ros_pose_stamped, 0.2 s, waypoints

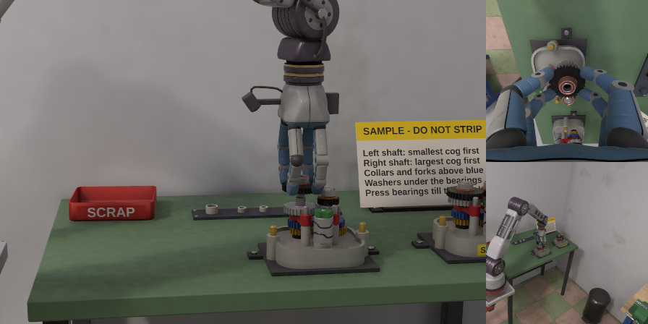R 835 183 118, 0 0 -100, 1 100 0, 37, tips 19 -26 146, 18 27 146, -18 26 146, -18 -26 146. Camera 581 -983 406, 14 97 -21, 99 -14 0
pose: {position: {x: 0.8353, y: 0.1829, z: 0.1178}, orientation: {x: -0.003, y: -1.000, z: -0.001, w: 0.001}}
gripper: {position: 0.0367}
thumb: {thumb_x: 0.0189, thumb_y: -0.0259, thumb_z: 0.1461}
index: {index_x: 0.0184, index_y: 0.0268, index_z: 0.1458}
middle: {middle_x: -0.0184, middle_y: 0.0264, middle_z: 0.1458}
ring: {ring_x: -0.0184, ring_y: -0.0257, ring_z: 0.1456}

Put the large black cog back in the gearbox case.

pose: {position: {x: 0.8351, y: 0.1827, z: 0.1086}, orientation: {x: -0.003, y: -1.000, z: -0.001, w: 0.001}}
gripper: {position: 0.0220}
thumb: {thumb_x: 0.0184, thumb_y: -0.0125, thumb_z: 0.1422}
index: {index_x: 0.0184, index_y: 0.0081, index_z: 0.1400}
middle: {middle_x: -0.0184, middle_y: 0.0078, middle_z: 0.1400}
ring: {ring_x: -0.0184, ring_y: -0.0081, ring_z: 0.1400}
